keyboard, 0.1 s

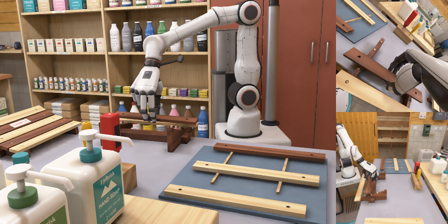R -74 389 1393, 3 99 11, -33 11 -94, 38, tips 21 36 176, 33 96 178, 9 96 178, -15 60 80, -31 60 72. Base. Camera 483, -1 26 96, 100 4 0

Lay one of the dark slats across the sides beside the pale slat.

> a2 f2 w4 x15
